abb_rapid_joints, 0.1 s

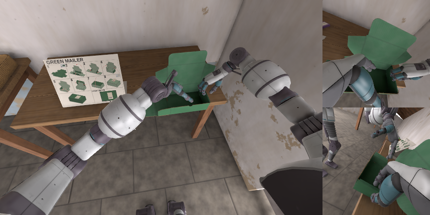R joints 44 48 -32 78 92 -84 -79, 645 -384 97, 0 0 -100, 2 100 0, 26, tips 21 35 153, 29 81 154, 5 82 155. L joints 43 18 -55 108 28 -65 98, 588 -207 174, -10 -79 -60, -93 -14 35, 119, tips 21 14 152, 30 -129 154, 6 -131 154. Torso joints 554. Base. Camera 118 -10 744, 57 -8 -82, -14 -99 0
T_ROB_R: MoveAbsJ [43.9,48.5,-32.2,78.4,91.6,-83.8,-79.0], vmax, fine, tool0;
T_ROB_R: g_MoveTo 25.9;
T_ROB_R: Set_thumb [20.9,35.2,153.3];
T_ROB_R: Set_index [29.4,81.5,154.2];
T_ROB_R: Set_middle [5.5,81.6,154.6];
T_ROB_L: MoveAbsJ [42.5,17.9,-54.7,108.4,27.9,-65.0,97.6], vmax, fine, tool0;
T_ROB_L: g_MoveTo 119.0;
T_ROB_L: Set_thumb [21.1,13.6,151.7];
T_ROB_L: Set_index [29.8,-129.2,153.7];
T_ROB_L: Set_middle [5.8,-131.0,154.1];
Set_torso [554.4];
Set_base [0.0,0.0,0.0];

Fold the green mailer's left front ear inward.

T_ROB_R: MoveAbsJ [44.0,48.6,-32.1,78.6,91.6,-84.0,-78.7], vmax, fine, tool0;
T_ROB_R: g_MoveTo 26.5;
T_ROB_R: Set_thumb [21.1,35.2,153.3];
T_ROB_R: Set_middle [5.3,81.5,154.3];
T_ROB_L: Set_thumb [21.0,13.9,152.2];
T_ROB_L: Set_index [30.3,-130.2,153.4];
T_ROB_L: Set_middle [5.2,-130.7,154.1];
Set_base [-0.1,0.0,0.0];
